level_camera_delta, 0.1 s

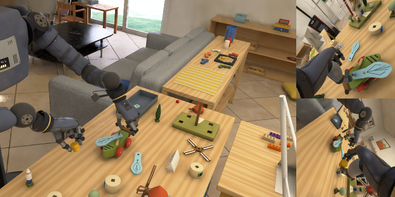R -185 631 757, 40 92 -4, 54 -20 81, 23, tips 16 28 124, 24 67 125, 6 65 125, -10 43 56, -22 42 51. L -12 689 935, 4 100 5, -78 1 63, 21, tips 17 -21 106, 17 -73 108, 6 -43 74, -10 -40 65, -21 -39 58. Camera 781, 6 49 87, 99 -11 0

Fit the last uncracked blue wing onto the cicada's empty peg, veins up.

R500500500500500500485t501518494i498489497m499493498r500499500l501499501 L526501475498482501501t500500500i500500500m500500500r500500501l500500501
